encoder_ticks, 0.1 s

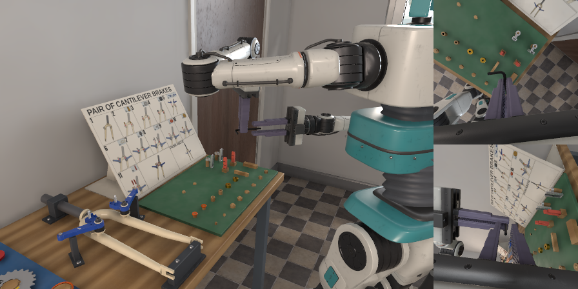R joints 40 9 -78 89 132 -9 -1, 378 270 158, 12 99 0, 1 0 -100, 22. L joints 75 70 -70 120 88 -97 133, 382 316 163, 1 0 -100, 99 -11 1, 5. Torso joints 384. Base. Camera -550 754 513, 87 -32 -37, -34 -94 1
2508,2153,1158,3057,3550,1943,2035,22,2901,2846,1249,3415,3050,941,3560,5,384,0,0,2048

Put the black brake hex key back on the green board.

2508,2160,1158,3064,3549,1945,2037,22,2902,2846,1249,3415,3050,940,3560,0,384,0,0,2048
